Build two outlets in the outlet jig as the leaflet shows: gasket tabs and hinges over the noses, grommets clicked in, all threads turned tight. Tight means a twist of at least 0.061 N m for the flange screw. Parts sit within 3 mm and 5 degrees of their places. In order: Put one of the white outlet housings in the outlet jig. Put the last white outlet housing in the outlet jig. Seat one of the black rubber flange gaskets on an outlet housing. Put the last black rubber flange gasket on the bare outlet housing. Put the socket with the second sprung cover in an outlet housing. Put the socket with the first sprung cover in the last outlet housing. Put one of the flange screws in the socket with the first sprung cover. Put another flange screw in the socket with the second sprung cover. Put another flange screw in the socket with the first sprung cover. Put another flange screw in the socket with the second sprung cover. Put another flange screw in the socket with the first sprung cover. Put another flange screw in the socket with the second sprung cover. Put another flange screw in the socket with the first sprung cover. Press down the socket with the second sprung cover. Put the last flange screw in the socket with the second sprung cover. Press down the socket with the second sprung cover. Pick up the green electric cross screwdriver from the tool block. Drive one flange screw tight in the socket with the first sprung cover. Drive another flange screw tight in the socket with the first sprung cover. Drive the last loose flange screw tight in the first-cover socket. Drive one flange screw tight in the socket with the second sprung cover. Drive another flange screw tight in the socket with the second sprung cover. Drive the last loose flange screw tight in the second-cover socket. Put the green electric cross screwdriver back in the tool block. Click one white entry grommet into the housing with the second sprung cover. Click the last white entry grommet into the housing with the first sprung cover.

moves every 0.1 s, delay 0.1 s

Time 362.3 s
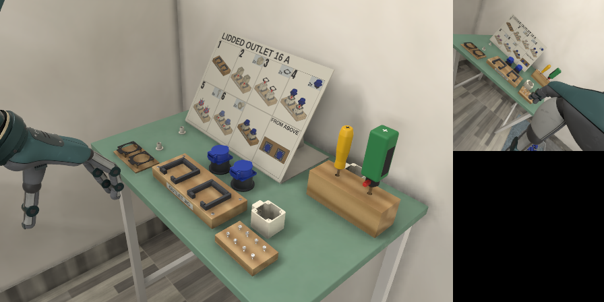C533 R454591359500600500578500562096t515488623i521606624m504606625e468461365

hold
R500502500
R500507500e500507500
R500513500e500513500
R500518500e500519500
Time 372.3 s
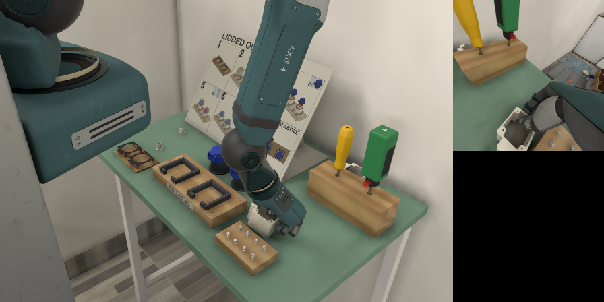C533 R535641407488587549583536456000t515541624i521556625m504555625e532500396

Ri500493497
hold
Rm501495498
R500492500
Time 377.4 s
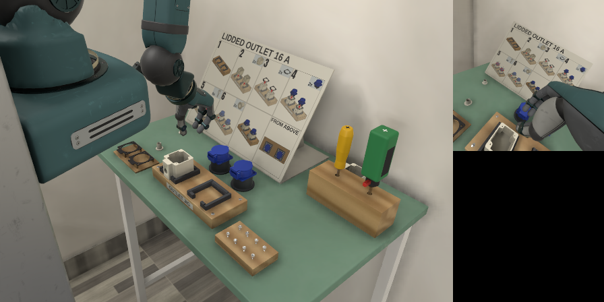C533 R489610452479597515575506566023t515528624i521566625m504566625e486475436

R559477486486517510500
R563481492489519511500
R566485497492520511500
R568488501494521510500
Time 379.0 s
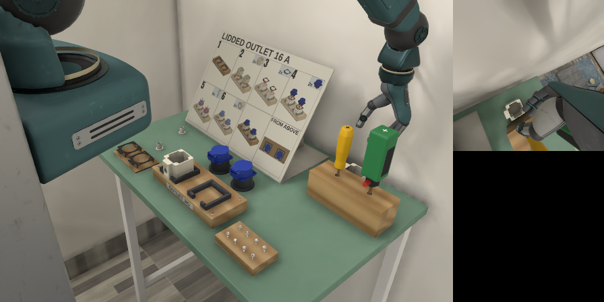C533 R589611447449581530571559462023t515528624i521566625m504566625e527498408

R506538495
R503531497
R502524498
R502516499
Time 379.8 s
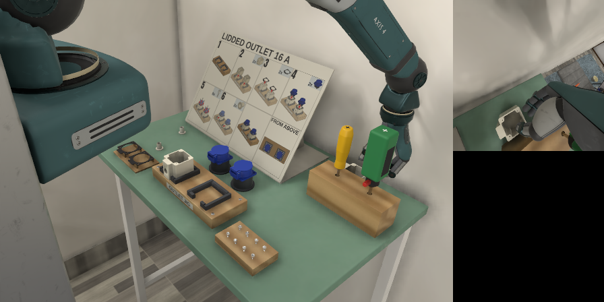C533 R592630445451581532571558461023t515528624i521566625m504566625e530518407

R499504500
R500512499499499501500
R500518499
R500520500
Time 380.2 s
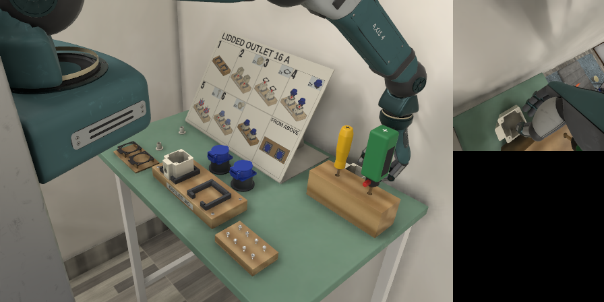C533 R592633445450581531571559461023t515528624i521566625m504566625e530521407

R500517500500500500500
R499514500
R500510500500500500500
hold
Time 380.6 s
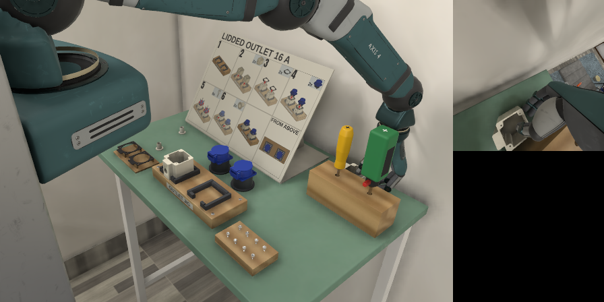C533 R592640445449581531570559461023t515528624i521566625m504566625e530529407

hold
hold
Rt500505500i500496500m500495500
hold
Ri500496500m500495500
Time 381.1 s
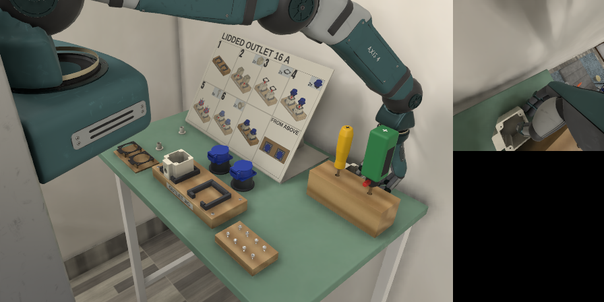C533 R592641445449581531570559461022t515528624i521565625m504565625e530531407

Rt500504500i500496500m500495500
Rt500503500i500496500m500495500
Rt500504500i500496500m500495500
Rt500499500i500499500m500494500
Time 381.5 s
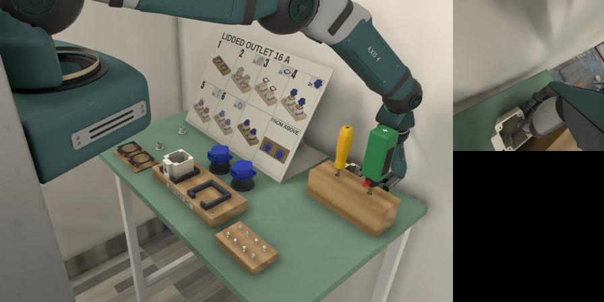C533 R592641445449581531570559461011t515534624i522560625m504559626e530531407

Ri500501500m500494500
Rt500501500i500499500m500499500
Rt500508498i499496499m500500499
Rt501513496i499492497m500500498
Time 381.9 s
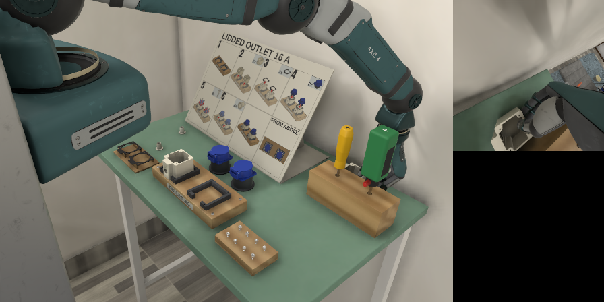C533 R592641445449581531570559461008t515533624i522559625m504553626e530531407

Rt501514496i499492497m500497498
Rt501509497m500496498
Rm500495498
hold
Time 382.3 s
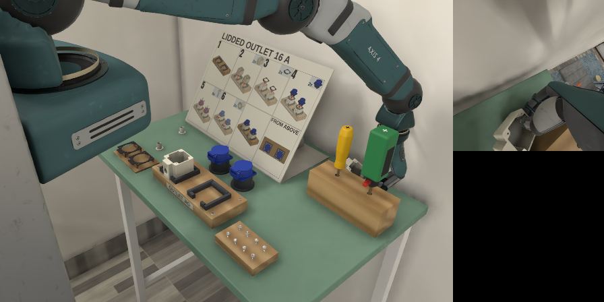C533 R592641445449581531570559461000t516541623i521556624m504554625e530531407

Ri500494498
hold
R500498500t500507498
R501489501
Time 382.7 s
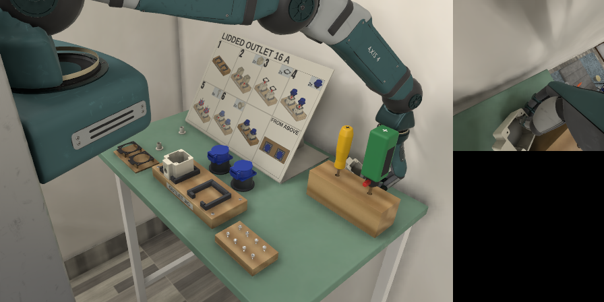C533 R592641445449581531570559461000t516540623i521555624m504553625e530531407

R502476502
R501461503
R498450503
R496444503500499500500m501495497
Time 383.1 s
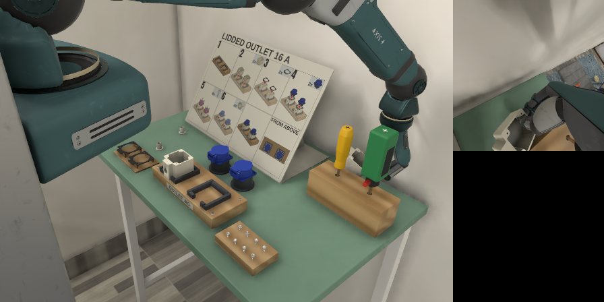C533 R592631446449581531570559461000t515540623i521555624m504553625e530521407

R493441504500498500500
R484443507500493499500
R474447511501487498500
R463454513501481496500
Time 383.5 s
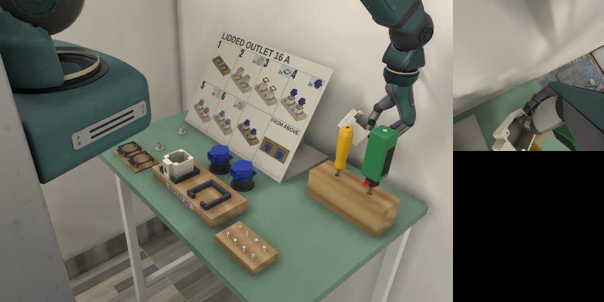C533 R588606448449581529573558465000t515540623i521555624m505553624e526496407

R454463513501477494500
R446475508502475493500
R442487501502475491500
R441500492502477490500
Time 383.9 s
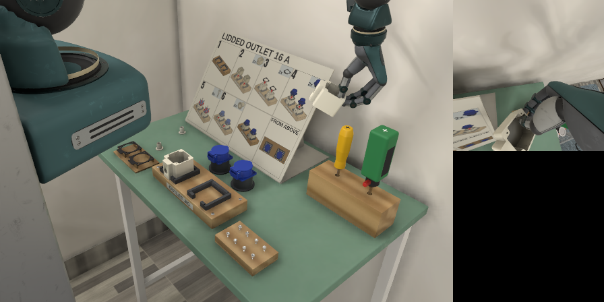C533 R569590451450585515586551492000t515540623i521555624m505553624e513472408

R441509486503480489500
R442514484503481489500
R441516484502481489500
R441517485502481488500
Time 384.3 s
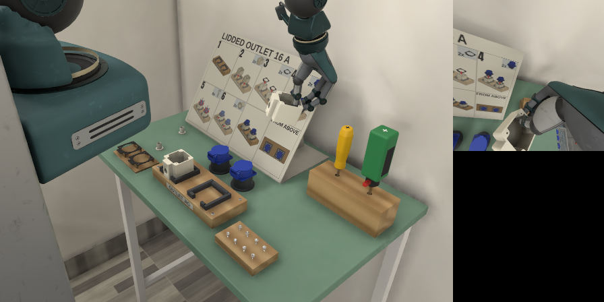C533 R544593445463593504591535524000t515540623i521555624m505553624e501459406

R442519485502481488500
R444524486503482489500
R447528489504484489500
R454532492504487491500
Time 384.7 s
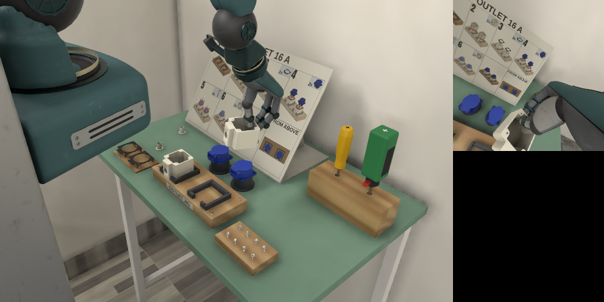C533 R520602436480598500585517550000t515540623i521555624m505553624e498459410

R463535494504490493500
R476536497503494496500
R487533499502497498500
R494527500
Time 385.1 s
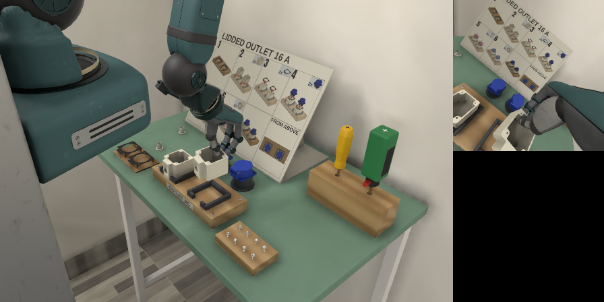C533 R505617433491600503577505564000t515540623i521555624m505553624e504477425

R497521500
R499511501500500500500
R500503500
hold
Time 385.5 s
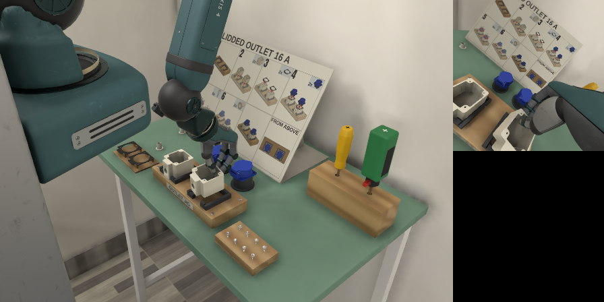C533 R503626433492600504576504565000t515540623i521555624m505553624e507489430

hold
R501501502496496501500
R501504503492491501500
R500507502491491501500
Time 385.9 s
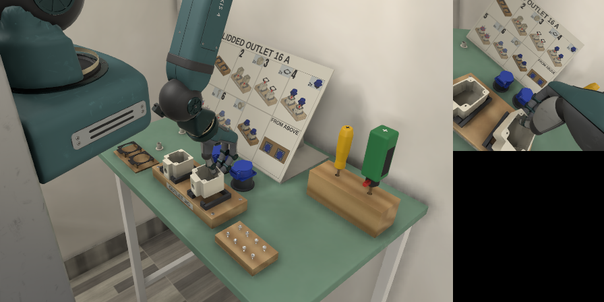C533 R503626433491600501575506566000t515540623i521555624m505553624e507488430

R500510501493493502500
R500511501496496501500
R500510500
R499506500
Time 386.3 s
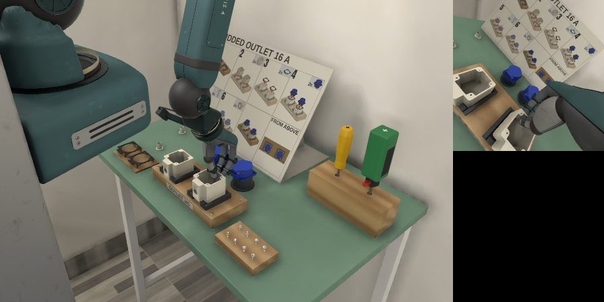C533 R503631433490599490567514573000t515540623i521555624m505553624e506489431

R500502500
hold
hold
Rt500506498i500496499m500497499
Rt500502500i500499500m500499500
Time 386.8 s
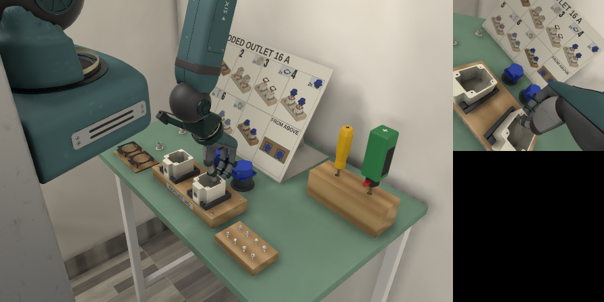C533 R503632433490599490567514573000t515540623i521555624m505553624e506491431

Rt500499500i500501500m500501500
Rt500497500i500503500m500503500
Rt500495500i500505500m500505500
Rt500489500i500510500m500511500
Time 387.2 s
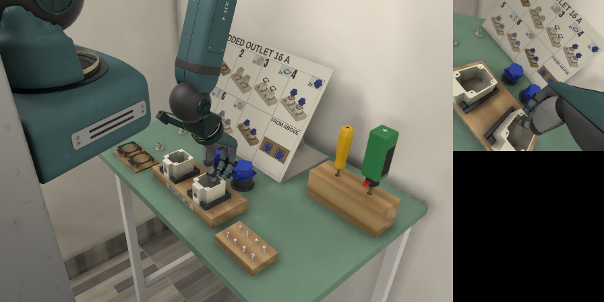C533 R503632433490599490567514573002t516538624i521556625m505554625e506491431

Rt500491501i500507501
Ri500505501
Rm500503501
Rt500499500i500501500
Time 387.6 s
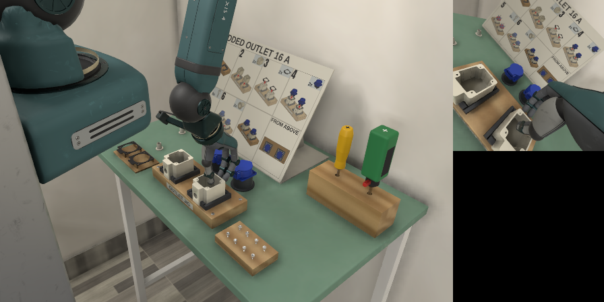C533 R503632433490599490567514573021t515529624i521565625m505565625e506491431

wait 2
R500498500
R500486500
R502474497500501500500
R514476484500506499500
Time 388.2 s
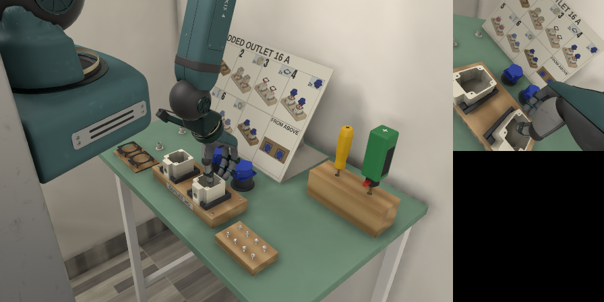C533 R503630433490599490567514573023t515528624i521566625m505566626e506488430

R529484468500513498500
R542492452500519497500
R548498440500523496500
R545500430499525496500
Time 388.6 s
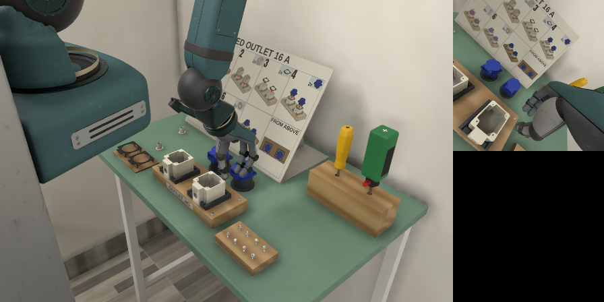C533 R514622421491599492579512560023t515528624i521566625m505566626e514480416

R539500422498525496500
R531500417498525496500
R522500414497525496500
R511500416497524496500
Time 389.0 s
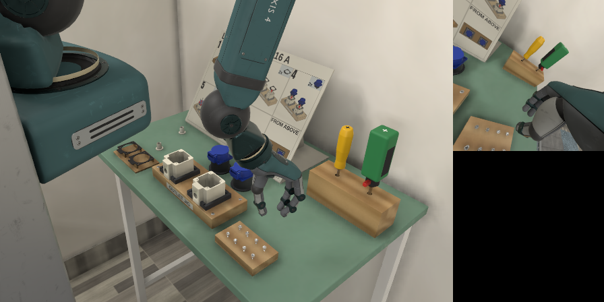C533 R532622390494600494596507526023t515528624i521566625m505566626e527481386

R503500420497523497500
R495500427497520498500
R490500434496518498500
R488500443497516498500
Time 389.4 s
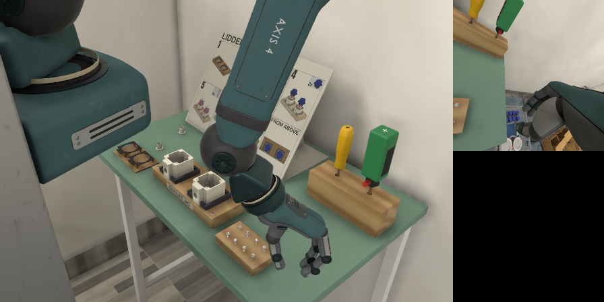C533 R535622358496600492600504492023t515528624i521566625m505566626e528482357

R487500450497514499500
R487500457497512499500
R489500465498509499500
R491500472498507500500
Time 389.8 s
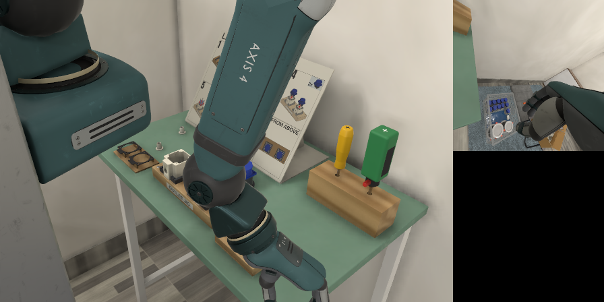C533 R531622336496599490596501470023t515528624i521566625m505566626e522482338

R493500479498505500500
R496500488499503500500
hold
R499500499
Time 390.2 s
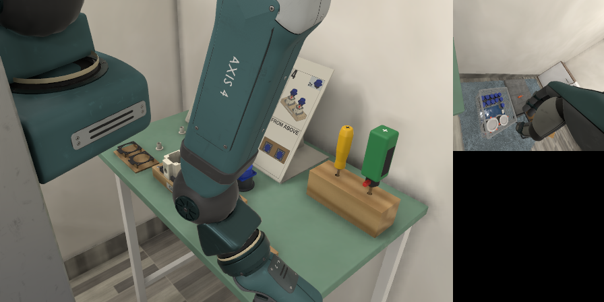C533 R528622327495599488593500463023t515528624i521566625m505566626e518482332

hold
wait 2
Rt500498501i500502501m500500499
Rt500490502i499512502m500492494
Rt500477502i497526502m501479476
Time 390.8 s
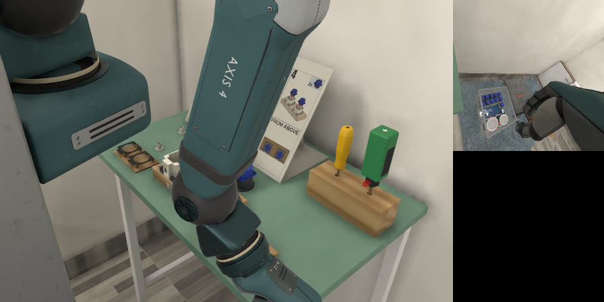C533 R528622327495599488593500463025t515527625i521568626m505566625e518482331

Rt500467499i495533498m501478460
Rt500470497i495527496m502487459
Rm501498477
Rt500491498m500499491
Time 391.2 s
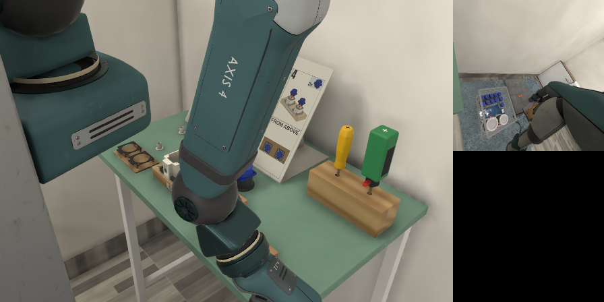C533 R528622327495599488593500463065t515493625i516602625m506543581e518482331

Rm500500495
hold
hold
hold
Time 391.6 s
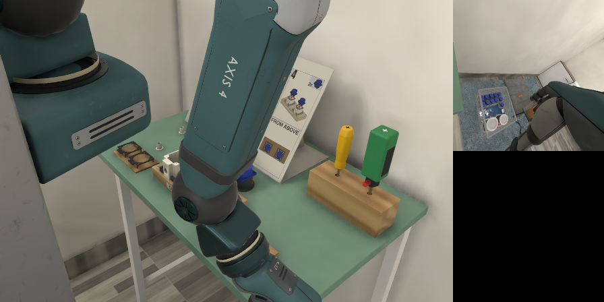C533 R528622327495599488593500463072t515488623i515605624m506543574e518482331

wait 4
B499500503
B498500509
B496500518
B494500526
